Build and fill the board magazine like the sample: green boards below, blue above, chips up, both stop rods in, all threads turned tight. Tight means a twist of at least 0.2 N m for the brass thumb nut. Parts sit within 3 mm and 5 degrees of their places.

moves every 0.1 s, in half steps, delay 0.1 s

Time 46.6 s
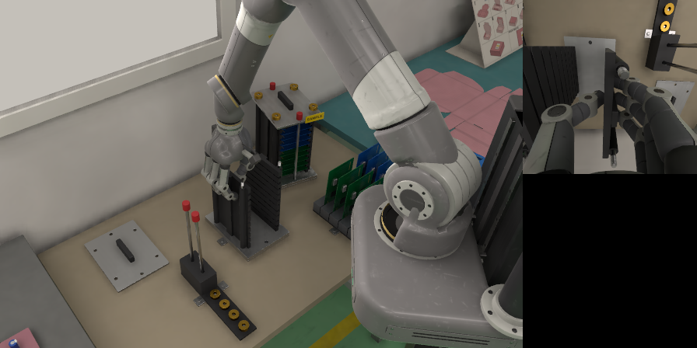C542 R484719486497600497423496436011t500481675i530508678m500515677r470508677e519568446

Rt500497500i500503500m500502500r500503500
Rt500497500i500504500m500504500r500504500
Rt500492500i500510499m500508500r500513500
Rt500490500i500517500m500511500r500516500
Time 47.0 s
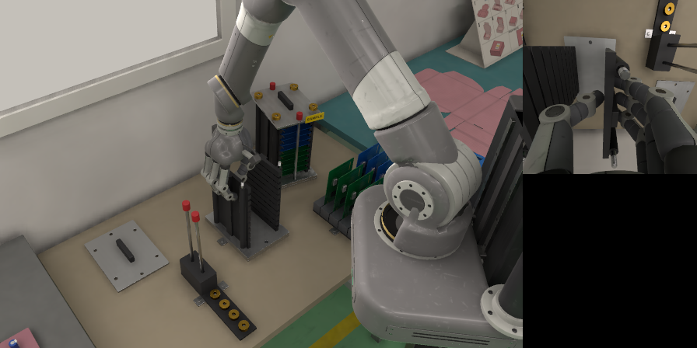C542 R484720486497600497423496436017t500478675i530511678m500518678r470511678e519568446

Rt500494500m500507500
Rt500498501
hold
hold
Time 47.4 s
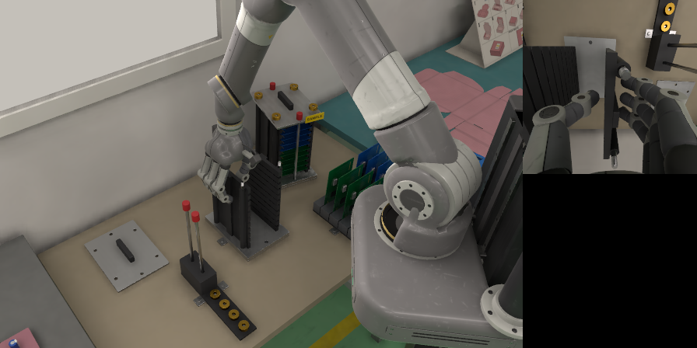C542 R484720486497600497423496436033t500470675i530527678m500527678r470526678e519568446

hold
R500486500t500501500
R500470500i500499500m500499500
R500446500
